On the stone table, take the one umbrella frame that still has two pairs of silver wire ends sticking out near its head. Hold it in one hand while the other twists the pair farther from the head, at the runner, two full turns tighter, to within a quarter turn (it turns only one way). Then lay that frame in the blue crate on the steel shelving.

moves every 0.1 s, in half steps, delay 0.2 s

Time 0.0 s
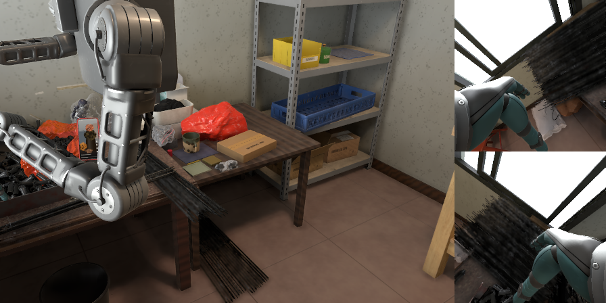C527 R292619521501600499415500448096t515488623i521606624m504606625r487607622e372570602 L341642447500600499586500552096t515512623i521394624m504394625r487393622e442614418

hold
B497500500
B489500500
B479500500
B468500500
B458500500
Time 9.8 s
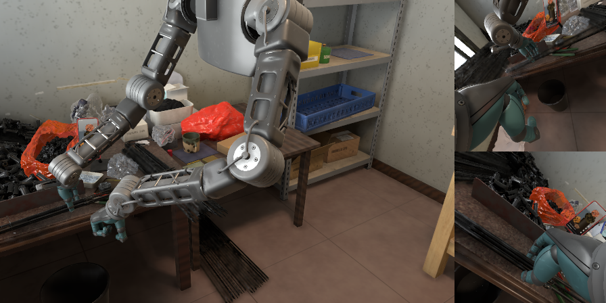C527 R365695520506600504450500587025t516525625i520564625m504564625r487564621e432603552 L417682462500600500587500450017t517476606i517431608m506457574r490460566e515597423

R498448499 L508452490502552499500
R502444499 L506448490500560500500
R504446499499498498500e507512527 L508446490500562500500
R512450497499492498500e510512528 L510446489502562499500
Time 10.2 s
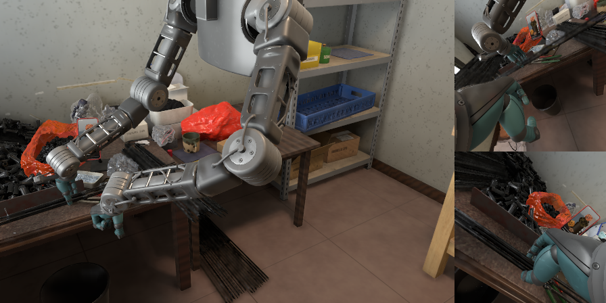C527 R364685520506600504450500586025t516525625i520564625m504564625r487564621e436606558 L418674461500600500566500425017t517476606i517431608m506457574r490460566e511590417

R524454487500484500500e520514530 L507446488502562499500
R544468480500472500500 L509448487500562500500
R559484474498462501500 L511454487500562500500
R568492469498458501500 L511466487500562500500
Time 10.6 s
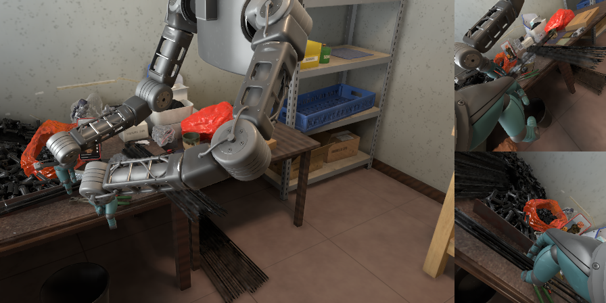C527 R368674518506600504442500582025t516525625i520564625m504564625r487564621e440610564 L420662458500600500525500403017t517476606i517431608m506457574r490460566e505585415

R570494469498456501500 L513476486499562498500e456478506
R570496467496456501500t499521494i500488497 L512482482499562498500e455478508
R570496467496456501500 L511484480500562500500e459480509
R570496467498456501500e514504544 L514486484500562500500
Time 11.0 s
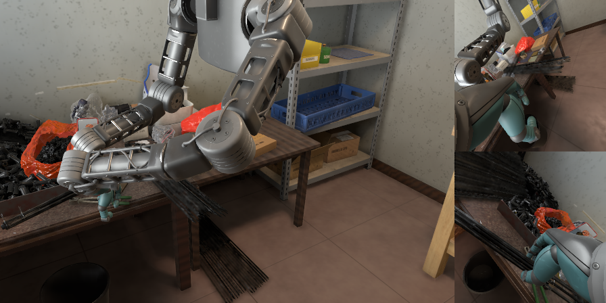C527 R383672511504600504419501559025t516525625i520564625m504564625r487564621e449613574 L423655455500600500478500402017t517476606i517431608m506457574r490460566e496580416

R570496469498456501500e503500543 L514486484500562500500
R568496469496456501500e505500540 L512486482500562500500
R570496469496456501500 L512488484499562498500
R570496467498456501500 L510498489499562498500
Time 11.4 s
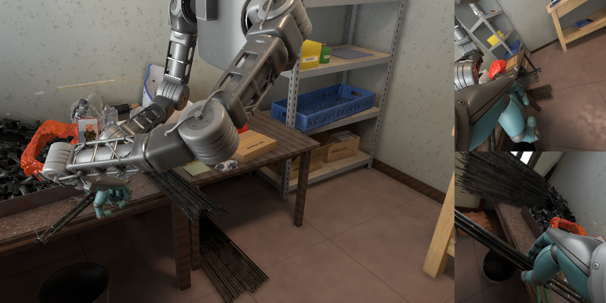C527 R398671504502600503404501529025t515525625i521564626m504564625r487564621e451614583 L426651451500600500436500423017t517476606i517431608m506457574r490460566e489576418

R566496468498458501500 L505510495500560500500
R555494475498462501500 L500520500500556500500
R548496479498468501500 L497522505500552500500
R535498484498478501500 L497518503500540500500
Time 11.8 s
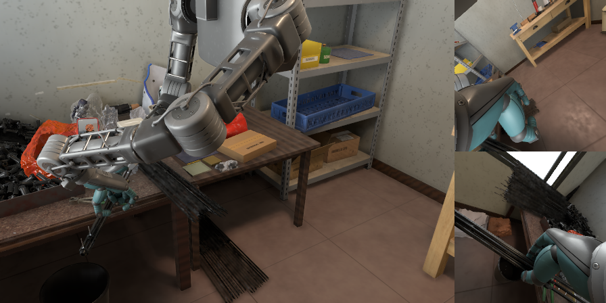C527 R413671497500600501400500497025t515525625i521564626m504564625r487564621e453614588 L427652449500600500408500460017t517476606i517431608m506457574r490460566e483575422

R524498487498486499500 L498514501500526500500
R512498492498492499500 L500508500498514501500
hold
hold
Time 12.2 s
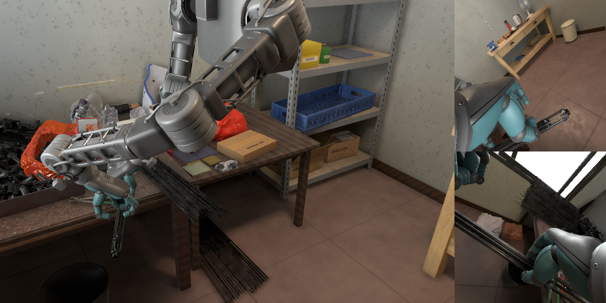C527 R420670493500600500402500481025t515525624i521564626m504564625r487565621e453614589 L427655450501600500401501485017t517476606i517431608m506457574r490460566e479575425

hold
hold
hold
L505518497500498500500
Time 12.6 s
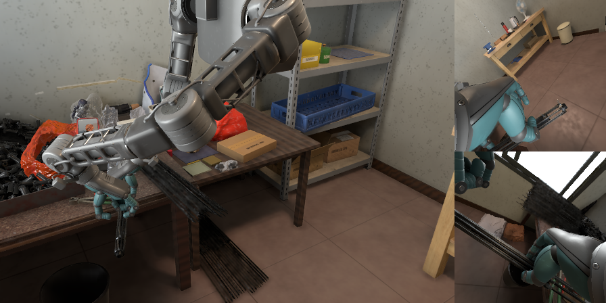C527 R420670493500600499402500481025t515525624i521564626m504564625r487565621e453614590 L427655450500600499401500486017t517476606i517431608m506457574r490460566e479575425

L508536492500496500500
L509542494500496500500
L507538496500496500500t501495500i501505500
L503532497e496506509
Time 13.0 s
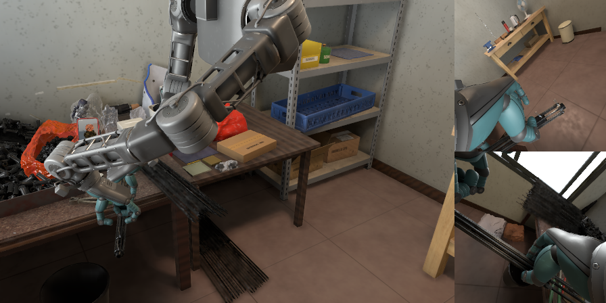C527 R420670493500600499402500481025t515525624i521564626m504564625r487565621e453614590 L428662449500600500401500484017t517476606i517431608m506457574r490460566e480578427

L501526498i501505500e494502510
L499514498t500498500i500503500
hold
Lt500498500
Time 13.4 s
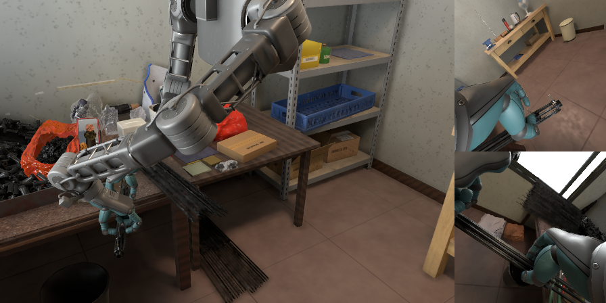C527 R420670493500600499402500481025t515525624i521564626m504564625r487565621e453614590 L429667448500600500401500483009t518471606i518436608m506457574r490460566e479579429

L500500500t500500499i501503499
Lt501492496i502510495m500500498r500500498
Lt500497500i501505500m500500501r499500500
Lt500497501i500503501m500500501
Li499502503r500500501
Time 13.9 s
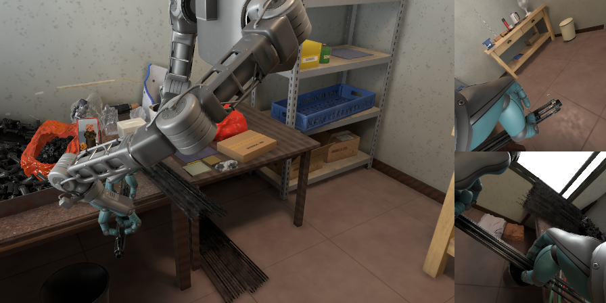C527 R420670493500600499402500481025t515525624i521564626m504564625r487565621e453614590 L429667449500600500401500483002t518466604i519443605m506457573r490460565e479579429

Lt500498501i500504501
Lt500497500i501505500
Lt500496500i501504499
hold
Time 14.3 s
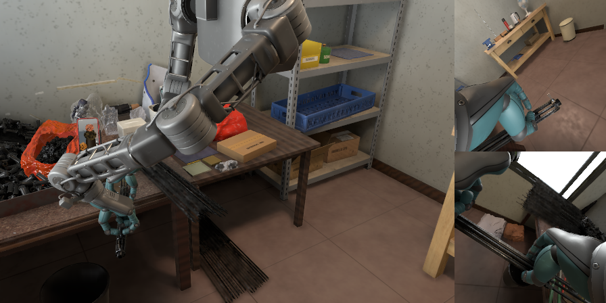C527 R420670493500600499402500481025t515525624i521564626m504564625r487565621e453614590 L429667449500600500401500483000t518465607i519445608m506457574r490460566e479579429

Lt500499500
Lt501493495i501508495m500500498r500500499
Lt502485489i503515489m500500497r500500497
Lt503480485i504519485m500500497
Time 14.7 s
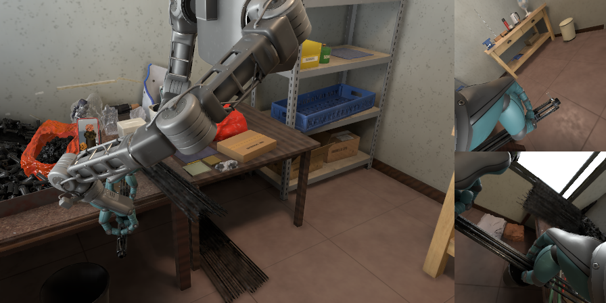C527 R420670493500600499402500481025t514525624i521564626m504564625r487565621e453614590 L429667449500600500401500483000t518462606i520449607m506457574r490460566e479579429

Lt503480486m500500497r500500497
L500500500500498500500t503479486i504519485m500500497r500500497
L498500501500480500500m500500497
L498500501500458500500t503479485m500500497r500500497
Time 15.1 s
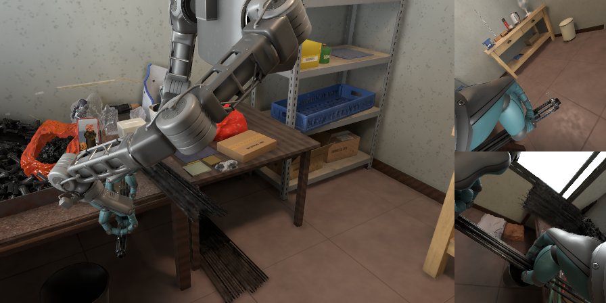C527 R420670493500600499402500481025t514525624i521564626m504564625r487565621e453614590 L429667449500600499402500482000t518461606i519449607m506457570r490460562e479579429

L498500501500430500500m500500497r500499497
Rt502520494m501493497r501498500 L498500501501406502500
L498500499500396500500m500500497r500499497e563514456
L498500499500396500500
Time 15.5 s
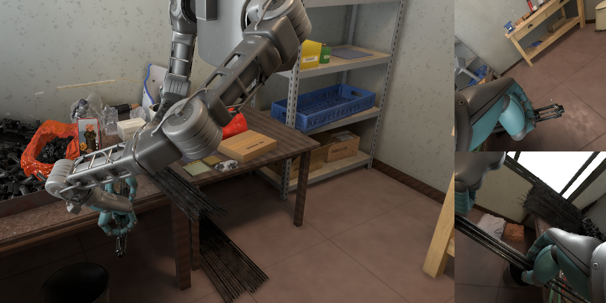C527 R420670494500600499402500481025t514525624i521564626m504564625r487565621e453614590 L428667449500600500422500438000t517461606i520449608m506456566r490459558e486582425

L498498499500396500500
L500498500500394500500m500499498r500499499
L500500500500394500500e595506460
L500500500500396500500
